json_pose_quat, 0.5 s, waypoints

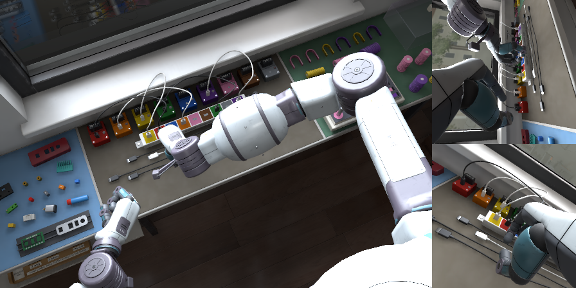R 623 106 68, -1 6 -100, 100 0 -1, 4, tips 24 40 133, 27 76 135, 8 54 93. L 512 311 182, 71 27 -65, -48 86 -16, 14, tips 21 -34 153, 23 -82 155, 8 -55 93. Base. Camera 148 151 1299, 34 -14 -93, -39 -92 0
{"right": {"position": [0.623, 0.106, 0.068], "rotation": [0.026, -0.708, -0.706, -0.019], "gripper": 0.004, "thumb": [0.024, 0.040, 0.133], "index": [0.027, 0.076, 0.135], "middle": [0.008, 0.054, 0.093]}, "left": {"position": [0.512, 0.311, 0.182], "rotation": [0.415, -0.260, 0.871, 0.032], "gripper": 0.014, "thumb": [0.021, -0.034, 0.153], "index": [0.023, -0.082, 0.155], "middle": [0.008, -0.055, 0.093]}, "base": [0.000, 0.000, 0.000]}

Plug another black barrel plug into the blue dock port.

{"right": {"position": [0.620, 0.108, 0.008], "rotation": [0.024, -0.730, -0.683, -0.018], "gripper": 0.005, "thumb": [0.024, 0.041, 0.133], "middle": [0.009, 0.054, 0.093]}, "left": {"position": [0.511, 0.311, 0.182], "thumb": [0.022, -0.034, 0.154], "index": [0.023, -0.081, 0.155]}}
